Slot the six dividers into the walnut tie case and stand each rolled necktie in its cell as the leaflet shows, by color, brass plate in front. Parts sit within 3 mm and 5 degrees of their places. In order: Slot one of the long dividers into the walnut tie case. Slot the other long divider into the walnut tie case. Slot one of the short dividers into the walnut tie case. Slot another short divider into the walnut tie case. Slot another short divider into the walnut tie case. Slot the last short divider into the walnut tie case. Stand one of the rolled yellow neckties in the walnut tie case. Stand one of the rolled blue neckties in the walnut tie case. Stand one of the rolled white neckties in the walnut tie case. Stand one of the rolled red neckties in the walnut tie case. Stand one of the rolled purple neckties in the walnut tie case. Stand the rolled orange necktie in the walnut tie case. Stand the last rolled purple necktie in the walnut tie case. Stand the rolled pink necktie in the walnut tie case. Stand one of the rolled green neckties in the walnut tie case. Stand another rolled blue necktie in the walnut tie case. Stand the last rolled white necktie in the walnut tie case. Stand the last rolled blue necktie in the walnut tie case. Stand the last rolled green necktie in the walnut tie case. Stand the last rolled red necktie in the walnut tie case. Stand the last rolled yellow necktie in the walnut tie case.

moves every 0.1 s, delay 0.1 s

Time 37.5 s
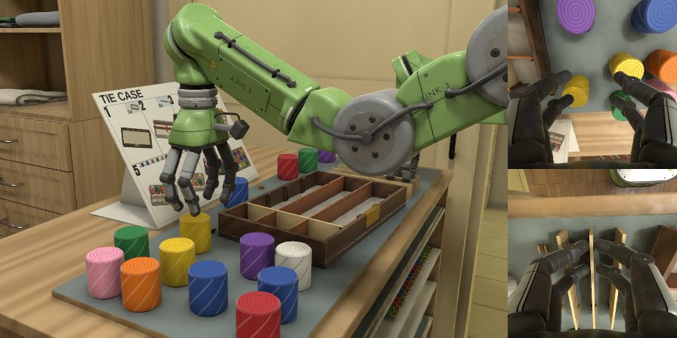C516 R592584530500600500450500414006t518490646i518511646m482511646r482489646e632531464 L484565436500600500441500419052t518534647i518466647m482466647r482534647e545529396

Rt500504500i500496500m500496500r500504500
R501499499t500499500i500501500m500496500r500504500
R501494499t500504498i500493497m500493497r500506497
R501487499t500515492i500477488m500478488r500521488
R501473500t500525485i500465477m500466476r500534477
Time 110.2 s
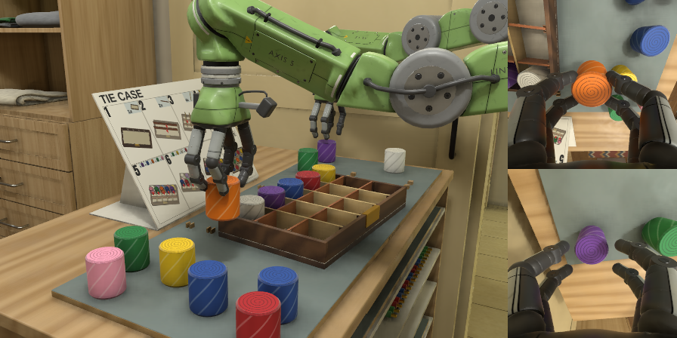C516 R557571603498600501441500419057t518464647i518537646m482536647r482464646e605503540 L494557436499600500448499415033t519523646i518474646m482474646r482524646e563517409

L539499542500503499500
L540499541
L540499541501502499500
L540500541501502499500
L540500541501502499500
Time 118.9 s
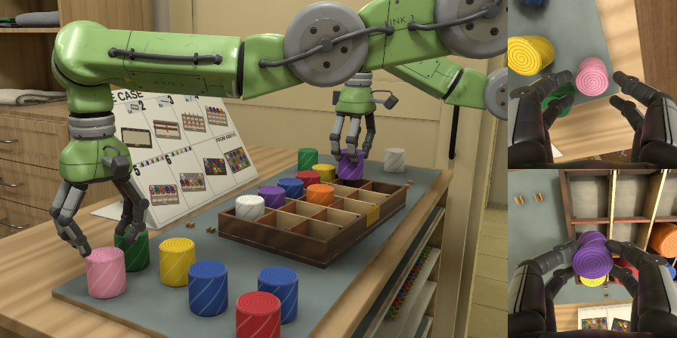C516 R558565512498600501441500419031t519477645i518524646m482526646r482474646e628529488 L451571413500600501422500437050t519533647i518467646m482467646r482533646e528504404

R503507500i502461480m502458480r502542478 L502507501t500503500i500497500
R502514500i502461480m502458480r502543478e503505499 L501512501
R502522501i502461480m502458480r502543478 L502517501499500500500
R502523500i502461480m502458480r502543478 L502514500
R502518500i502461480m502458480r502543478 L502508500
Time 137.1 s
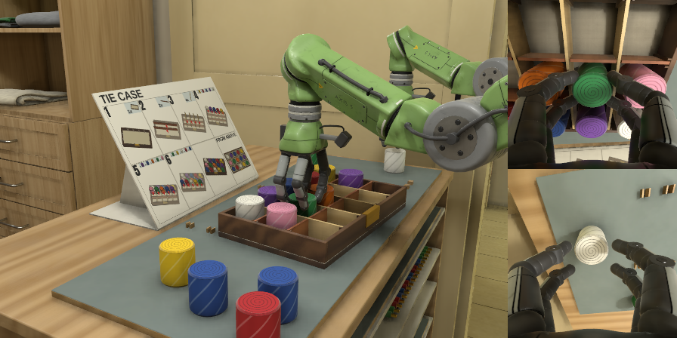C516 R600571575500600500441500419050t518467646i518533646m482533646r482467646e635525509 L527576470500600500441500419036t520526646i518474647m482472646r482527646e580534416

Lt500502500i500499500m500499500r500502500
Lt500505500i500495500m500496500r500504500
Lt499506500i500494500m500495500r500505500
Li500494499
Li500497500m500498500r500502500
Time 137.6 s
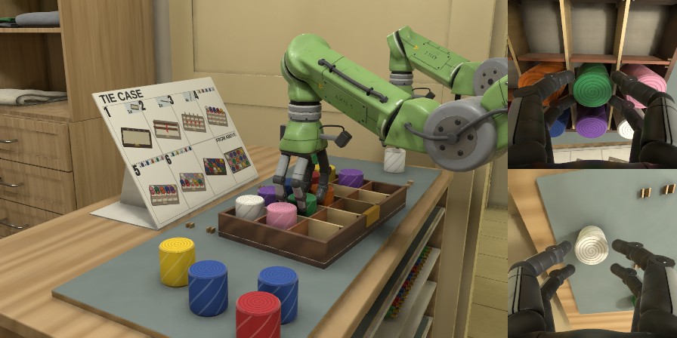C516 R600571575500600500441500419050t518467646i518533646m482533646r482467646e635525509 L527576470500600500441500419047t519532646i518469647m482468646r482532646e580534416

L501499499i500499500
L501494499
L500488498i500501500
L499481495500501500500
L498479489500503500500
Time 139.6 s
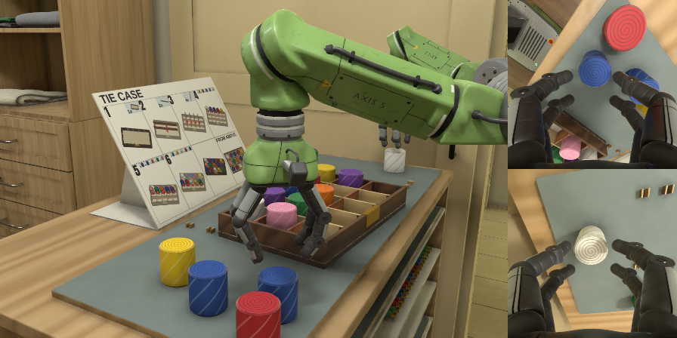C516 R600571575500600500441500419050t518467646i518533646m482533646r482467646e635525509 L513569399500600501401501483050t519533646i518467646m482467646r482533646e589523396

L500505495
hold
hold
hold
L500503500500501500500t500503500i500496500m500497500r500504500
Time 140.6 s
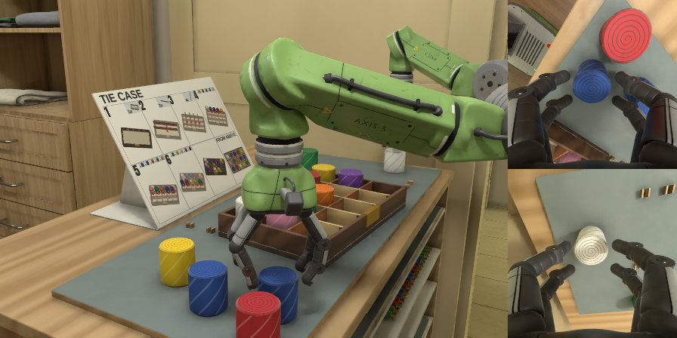C516 R600571575500600500441500419050t518467646i518533646m482533646r482467646e635526509 L513577398500600500401500485056t519536646i518464646m482464646r482536646e589527396

hold
hold
hold
L501500500t500496500i500505500m500505500r500495500
L501501500
Lt500496500i500505500
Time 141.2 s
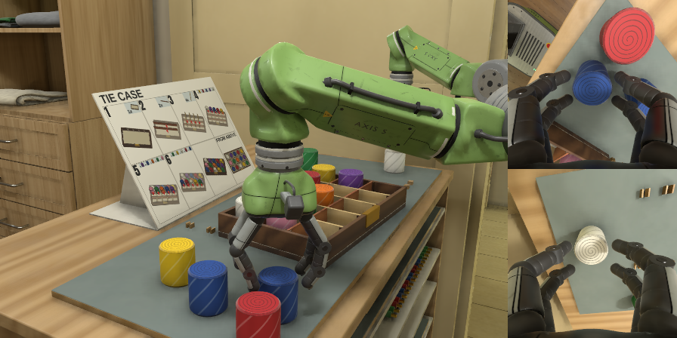C516 R600571575500600500441500419050t518467646i518533646m482533646r482467646e635526509 L513578398500600500401500485052t519534646i518466646m482466646r482535646e589527396

L500501499t500496500i500505500m500504500r500495500
L500501499t500496500i500505500m500504500
L501501499t500496500i500505500m500504500r500495500
L501501499t500496500i500505500m500504500r500496500
L501499499t500496500i500499500m500504500r500501500
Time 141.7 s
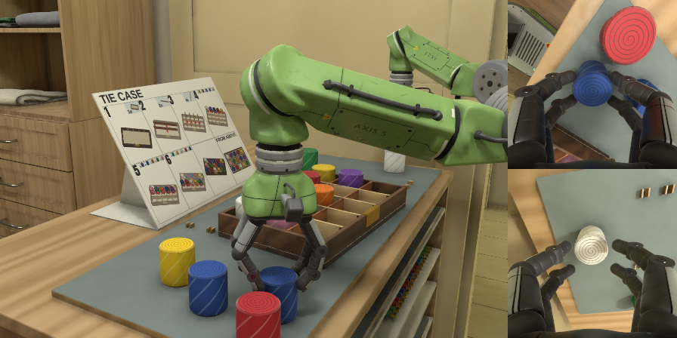C516 R600571575500600500441500419050t518467646i518533646m482533646r482467646e635526509 L513578398500600500401500485040t519528646i518472647m482472646r482529646e589527396

L501494499i500507499m500506499r500493499
L501487499t500485495i500525491m500523492r500476492
L500474499t500474489i500540482m500537483r500461483
L501462500t500471487i500542479m500540480r500458479
L500458501e491484501
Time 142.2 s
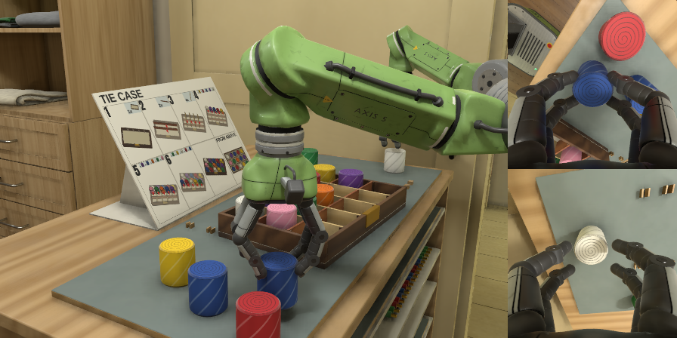C516 R600571575500600500441500419050t518467646i518533646m482533646r482467646e635526509 L513571397500600500401500485034t519525646i518475646m482476645r482526646e589525396

L499462505e488489501
L498473515500497500500r500460480
L499486528500494499500
L502495541500491499500
L506498551500489500500
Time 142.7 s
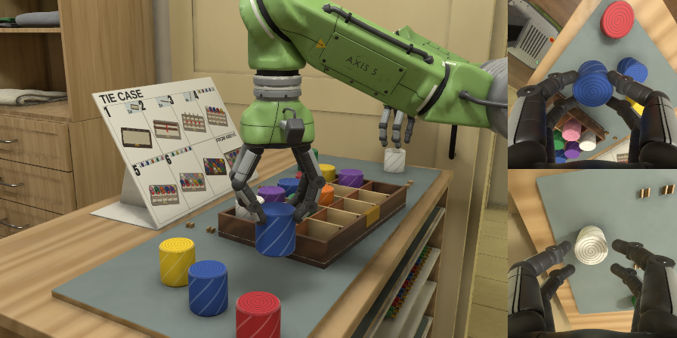C516 R600571575500600500441500419050t518467646i518533646m482533646r482467646e635526509 L513557406500600500402500479034t520525645i518475646m482476645r482526646e585519397

L510499555501488500500
L514499555501488500500
L516499554501488500500e497501512
L518499553501488500500e497500513
L520500552501488500500e497500514
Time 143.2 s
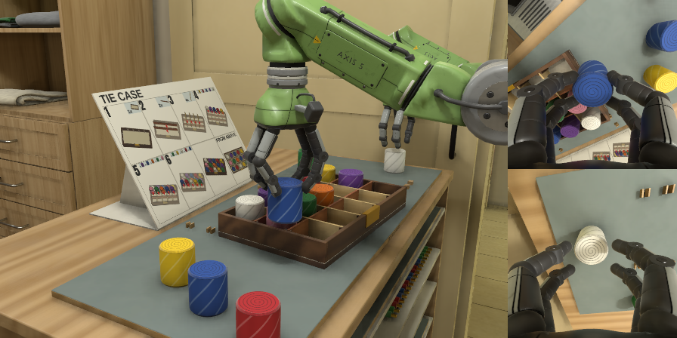C516 R600571575500600500441500419050t518467646i518533646m482533646r482467646e635526509 L518557435500600499409500459034t520525645i518475646m482476645r482526646e583521403

L522500552501488500500e498499515
L524499551501488500500e498497516
Re500501501 L525499550501488500500e499495517
L526499550501488500500e498496520
L526499550501488500500e498495522
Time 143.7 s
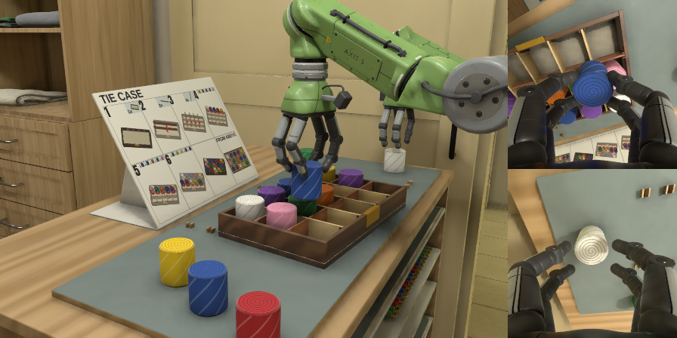C516 R600571575500600500441500419050t518467646i518533646m482533646r482467646e635526509 L530557462500600499420499440034t520525645i518475646m482476645r482526646e583520411

Re500500501 L527499550501488500500e498493523
Re500501501 L527499550502488500500e499491525
L527499548502488500500e499496528
L525500544502489500500e499499527
Re500497500 L520506535501491500500e499504523
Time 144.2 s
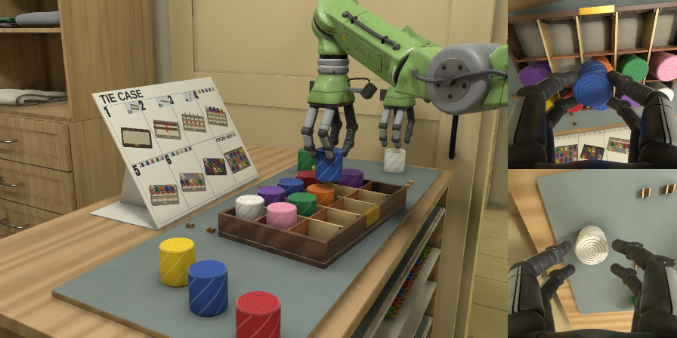C516 R600571576500600500441500419050t518467646i518533646m482533646r482467646e635527509 L543557488500600499435499424034t520525645i518475646m482476645r482526646e582516424

L514511524501494500500
L507516511
L502516503502499499500
L500510499
Lt498473488i501540479m501539480r501460480
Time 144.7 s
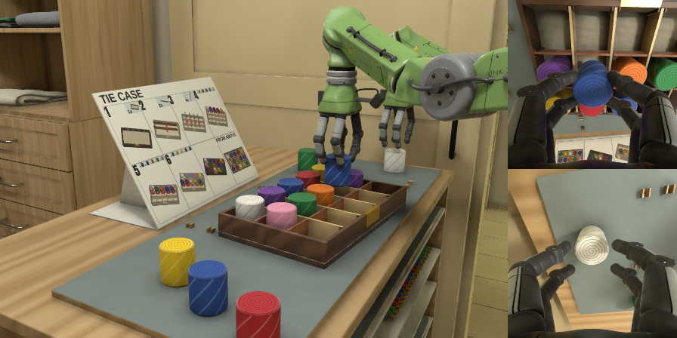C516 R600571575500600500441500419050t518467646i518533646m482533646r482467646e635526509 L548564498500600500441500419034t520525645i518475646m482476645r482526646e582520431

Li501540479m501539480r501460480
Li501540479m501539480r501460480
Rt500496500i500504500m500503500r500497500 L500500499i501540480m501539481r501460480
R501503499 L500503499i501540480m501539481r501460480
R501507499r500497500 L500507499i501540480m501539481r501460480
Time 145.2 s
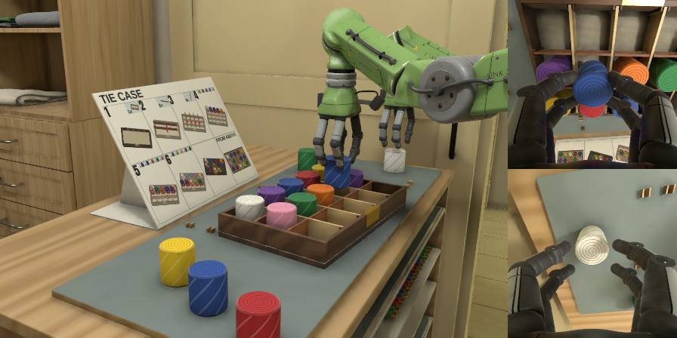C516 R600571576500600500441500419053t518465646i518534646m482534646r482466646e635526509 L548564498500600500441500419034t519525645i518475646m482476645r482526646e582520431

R501513499 L500515499i501540480m501539481r501460480
R501517499 L501521499i502540480m502539481r502460480
R501514499 L501523499i502540480m502539481r502460480
R501508499 L500519499i502540480m502539481r502460480
L500512499i502540480m502539481r502460480
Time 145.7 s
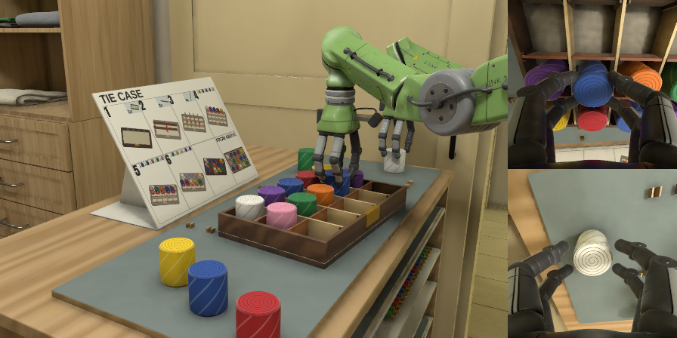C516 R600578576500600500441500419057t518463646i518536646m482536646r482464646e636529508 L548574498500600500441500419034t519525645i518475646m482476645r482526646e582525431

L500505498i502540480m502539481r502460480
Li502540480m502539481r502460480
Li502540479m502539480r502460480
L501500499i502540479m502539480r502460480
Li502540480m502539481r502460480
R500500499t500502500i500498500m500497500r500503500 Lt499479492i501532487m501530487r501469487
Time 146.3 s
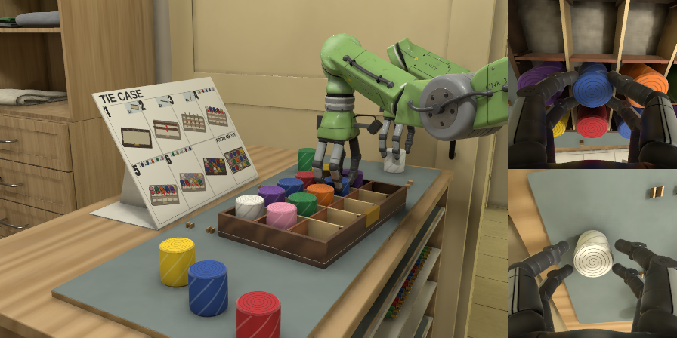C516 R600579576500600500441500419057t518463646i518536646m482536646r482464646e636530508 L548576498500600500441500419034t519525645i518475646m482476645r482526646e582527430

Rt500504500i500495500m500495500r500505500 Lt500493498i501512497m501511497r501489497
R500500499 Lt500501500i500499500m500500501r500500501
R500500499t500504500i500496500m500495500r500505500 Lt500501500m500499500r500501500
R501500498t500504500i500496500m500495500r500505500 Lt500501500i500499500m500498500r500501500
R501500498t500504500i500496500m500495500r500505500 Lt500502500i500499500r500501500
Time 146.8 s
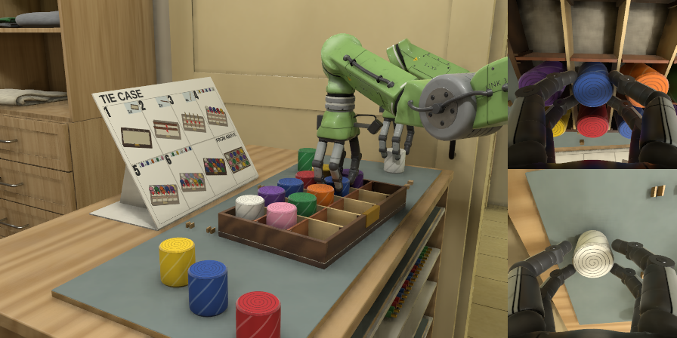C516 R600579576500600500441500419049t518467646i518532646m482531646r482469647e636530508 L548576498500600500441500419038t520527646i518473646m482474646r482528646e582527430

R500500499t500504500i500496500m500495500r500505500 Lt500503500i500497500m500497500r500503500
R500500499t500504500i500496500m500501500r500499500 Lt499503500i500497500m500497500
Rt500504501i500496501r500499500 L500498499i500497500
R501494498t500499500i500499500m500498499r500502499 L500492499m500498500
R501486498t500511497i500483495m500481495r500519495 L500485498i500498500m500498500r500501500
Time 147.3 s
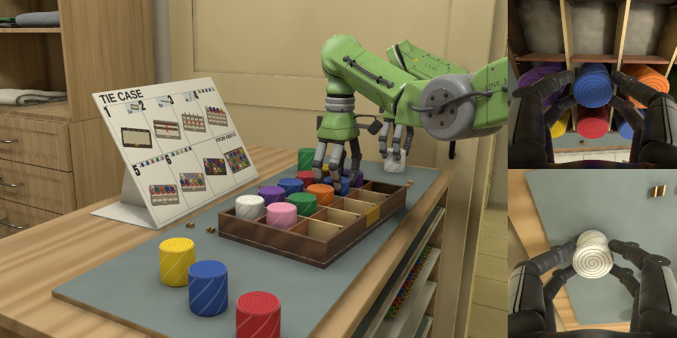C516 R600580576500600500441500419039t518473646i518528647m482529647r482471647e636530508 L548576498500600500441500419045t519531646i518470646m482470646r482531646e582527430

R500473499t500520492i500470488m500468488r500532488 L498480494t500501500m500498500
R500462499t500521492i500470488m500469488r500532488 L494479487t500501500r500501500
R500457498t500521492i500470487m500469487r500533486 L486485475t500501501
R498461494t500523491i500466485m500465485r500536484 L479493464t500501501m500499501
R492473486t500526489i500462482m500461482r500540481e498480496 L474498456e498502488
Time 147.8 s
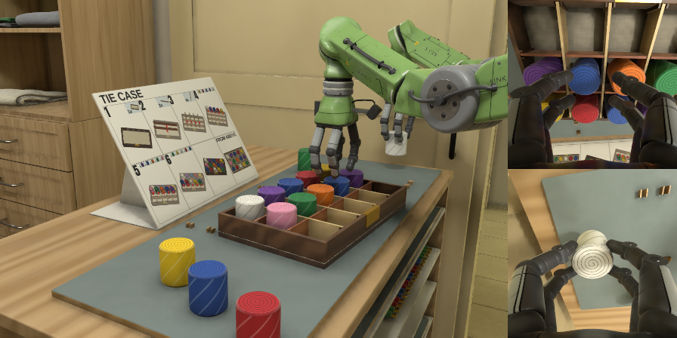C516 R600566576499600500441500419034t519475645i518525646m482525646r482474646e635523509 L545568494500600501441501419048t519532646i518468646m482468646r482532646e582523428

R486485476t499527488i500461480m500460480r500541479 L471500452
R479493465t499525490i500464483m500463483r500538482 L470500450
R473498456t499518493i500472489m500472489r500530488 L470501449
R470499451t499520493i500470488m500470488r500532487 L470500449
R470499450t499523491i500466485m500466485r500536484 L470500450
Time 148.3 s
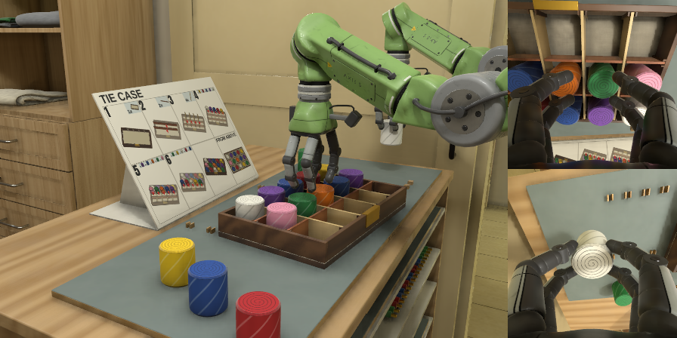C516 R592558562500600501441500419033t519475645i518525646m482525646r482474646e635519502 L530567469500600501441501420049t519533647i518468646m482467647r482532646e582525415

R471500450t499526489i500463482m500462482r500540481 L470500451
R472500450t499527488i500461480m500460480r500541479 L470500450
R473500450 L470500450
R474499449 L470500450
R475500448 L470500451
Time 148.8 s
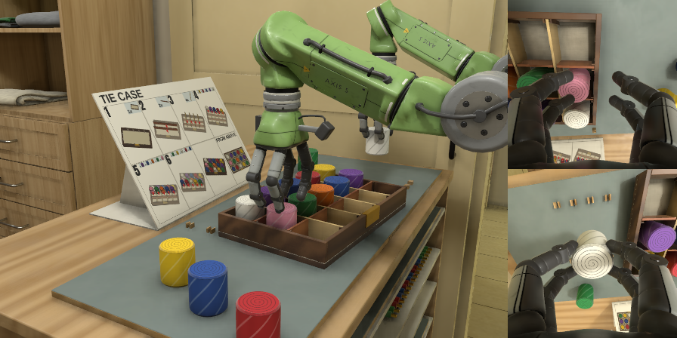C516 R577558536500600501441501419033t519476645i518524645m482525646r482475646e635522492 L515567444501600501441501420049t519533647i518468646m482467647r482532646e580524407

R476500448 L471499451
R477500447 L471499451
R478499447 L471499451
R478499447 L471500452
R479500447 L473500455
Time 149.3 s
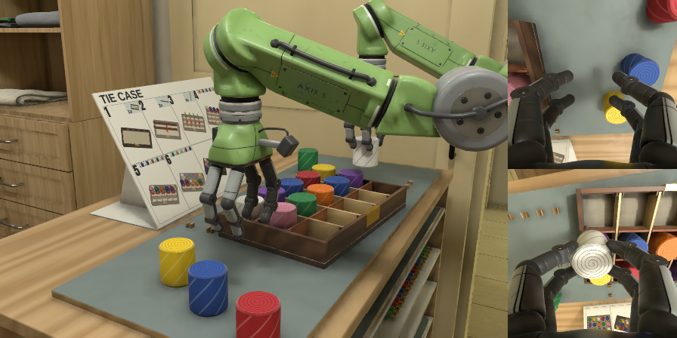C516 R564558509500600501441501419033t519476645i518524645m482525646r482475646e633523487 L499567418501600501441501420049t519533647i518468646m482467647r482532646e572522402

R480500446 L479506465
R482499446 L486510476
R484500450 L493510488
R487502458 L498505495
R492511472 L501502500
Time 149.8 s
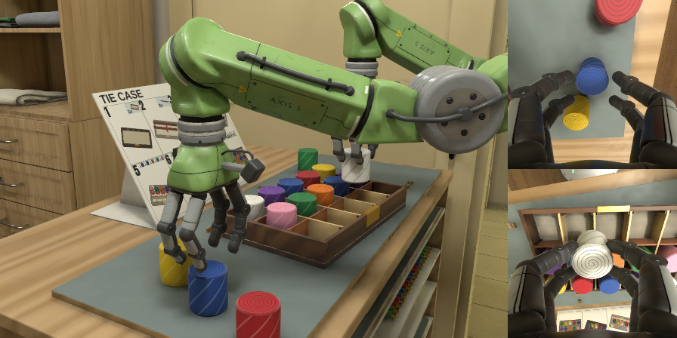C516 R554558482500600501441501419033t519476645i518524645m482525646r482475646e626524481 L489571401501600501441501420049t519533647i518468646m482467647r482532646e565522397

R496517484
R499516494
R500510499
Rt499524490i501464483m501463483r501538482
R501501501t499518494i501472489m501472489r501530488
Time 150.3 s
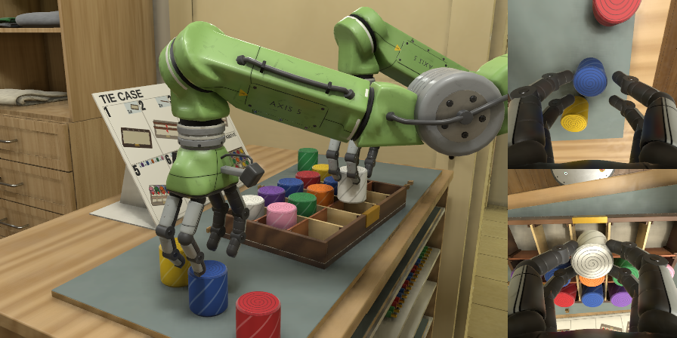C516 R551565473500600500441500419033t519476645i518524645m482525646r482475646e623529479 L489572401500600500441500420049t519533647i518468646m482467647r482532646e565523397

Ri501472489m501472489r501530488
Ri501472489m501471489r501530488
Rt499519493i501472489m501471489r501530488
hold
R502499501 L502498501
R503499502 L503498502
hold
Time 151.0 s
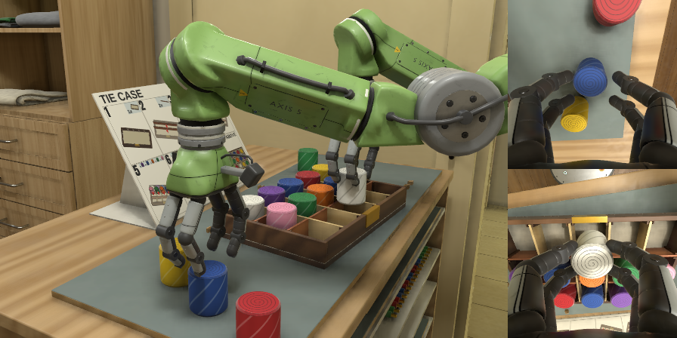C516 R551565473500600500441500419034t519475645i518525646m482525646r482474646e623530479 L489572401500600500441500419049t519533647i518468646m482467647r482532646e565523397

hold
Ri501472489m501471489r501530488
Ri501472489m501471489r501530488
R501501500i501472489m501471489r501530488 L501501500t500504500i500496501m500496500r500504501
R502505500i501472489m501471489r501530488 L501505501500499501500
R502511500i501472489m501471489r501530488 L501510502i500496500r500504500
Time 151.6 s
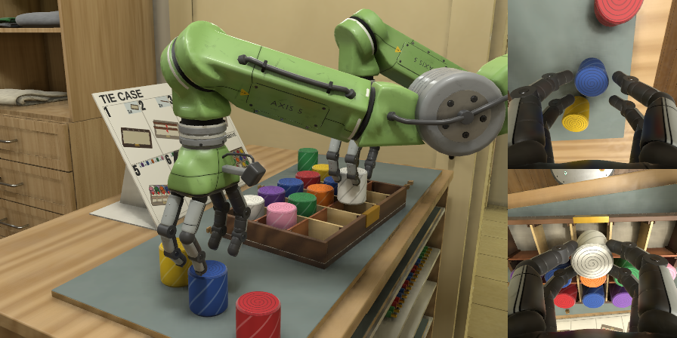C516 R551566474500600500441500419034t519475645i518525646m482525646r482474646e624530479 L489572402500600500441500419050t519533647i518467646m482467647r482533646e565523398

R502519500i501472489m501471489r501530488e504508500 L501516502
R502522500i501472489m501471489r501530488e506505500 L500515501
R502521500t499520492i501470487m501469487r501532487 L501511500
R502515501t499523491i501466485m501465485r501536484 L502505500
R501509501t499522491i501468485m501467485r501534485 L502501500
